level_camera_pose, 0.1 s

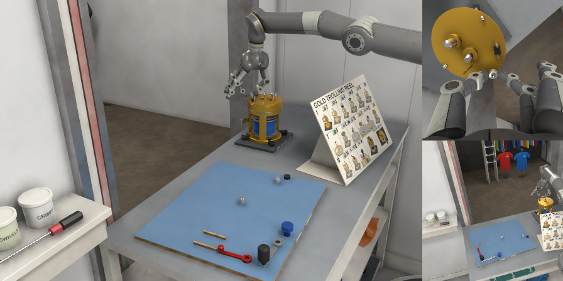R 143 515 1602, -8 99 11, -98 -6 -18, 17, tips 0 -20 175, 30 100 175, 0 21 178, -30 96 176. Base. Camera 1522, -2 41 91, 100 4 0
R536629650492599511402494482017t500500500i500500500m500500500r500500500 B500500500

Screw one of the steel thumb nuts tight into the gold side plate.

R535629650490599510405493469023t500496501m500503500r500502499
